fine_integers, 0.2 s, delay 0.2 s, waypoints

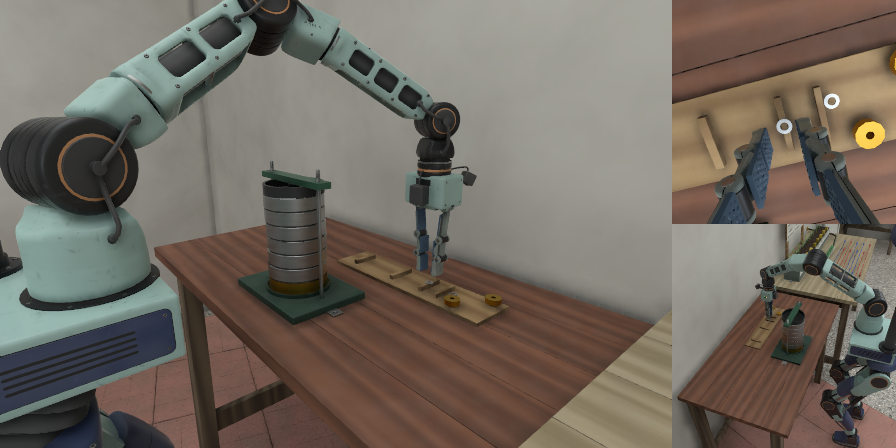R 610 -49 63, 0 0 -100, -1 -100 0, 26. Base. Camera -24 -561 373, 59 76 -27, 79 -62 -2
60981,-4892,6297,-31389,190,-5,2604,0,0,0

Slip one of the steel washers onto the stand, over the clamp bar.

60981,-4892,3697,-31385,130,5,2678,5,16,0
